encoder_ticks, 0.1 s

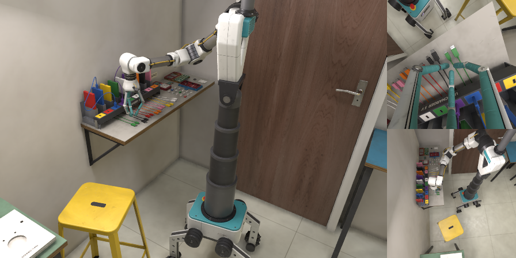R joints 45 21 -68 95 49 -95 45, 528 -37 870, -1 0 -100, 95 31 0, 13, tips 0 -13 199, 11 6 199, -11 6 199. Torso joints 521. Base. Camera -278 1327 1737, 27 -81 -52, -94 -34 4
2555,2291,1274,3130,2603,971,2565,13,0,-13,199,11,6,199,-11,6,199,521,0,0,2048

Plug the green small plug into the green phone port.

2549,2289,1267,3121,2588,984,2569,13,0,-13,200,11,6,199,-11,6,199,521,0,0,2048
